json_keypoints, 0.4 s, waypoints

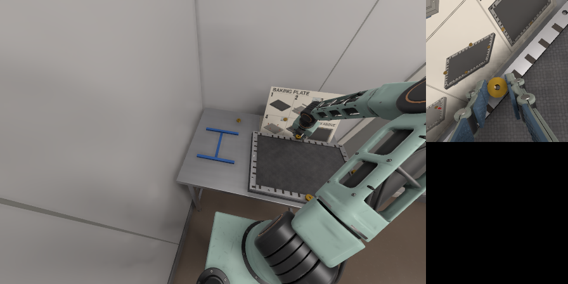R 621 -225 88, 38 -27 -89, -57 -82 0, 29. Base. Head 12 52. Camera -7 151 714, 60 13 -79, 21 -98 0
{"arm": {"points": [575.8, -192.9, 194.4, 635.3, -205.1, 88.1, 607.4, -244.9, 88.1]}, "base": [0.0, 0.0, 0.000], "head": [0.210, 0.908]}

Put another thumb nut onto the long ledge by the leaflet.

{"arm": {"points": [587.1, -190.7, 193.5, 630.5, -220.0, 85.1, 616.2, -234.0, 85.0]}, "base": [0.1, 0.1, 0.000]}
